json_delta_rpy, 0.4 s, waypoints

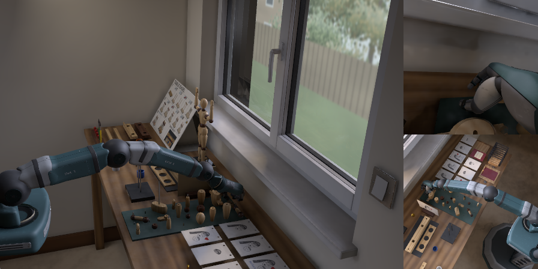R 860 215 27, 18 46 -87, 94 -35 1, 19, tips 16 23 124, 15 70 126, 6 44 74. Base. Camera 342 -1376 1004, 21 90 -39, 98 -21 4

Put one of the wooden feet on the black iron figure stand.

{"arm": {"position": {"x": -8.4, "y": -15.5, "z": 22.8}, "rotation": {"roll": -14.5, "pitch": 2.8, "yaw": 14.2}, "thumb": {"thumb_x": -0.2, "thumb_y": -0.8, "thumb_z": 0.2}, "index": {"index_x": -0.2, "index_y": 0.1, "index_z": -0.3}, "middle": {"middle_x": -0.1, "middle_y": 0.1, "middle_z": -0.4}}}
